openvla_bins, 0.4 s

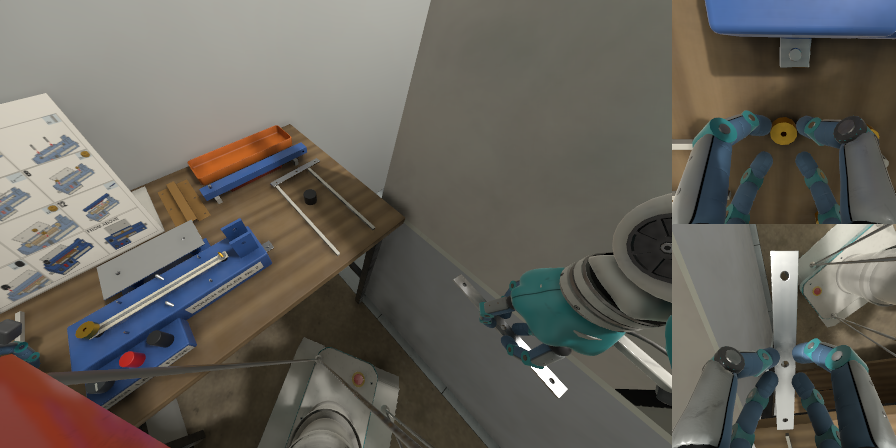R 233 138 304, 1 57 82, -96 -21 16, 20, tips 0 -14 122, 19 0 123, 0 19 123, -16 0 123. L -490 245 341, 0 59 81, 100 7 -5, 34, tips 0 24 123, 23 0 123, 0 -23 123, -24 0 123. Base. Head 20 55. Camera 454, 0 -57 -82

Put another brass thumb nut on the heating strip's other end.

128 128 128 128 128 128 9 128 128 128 128 128 128 128 128 128 128 128 128 129 136 139 128 128 128 68 128 128 128 128 128 128 128 128 128 128 128 128 128 128 128 128 128
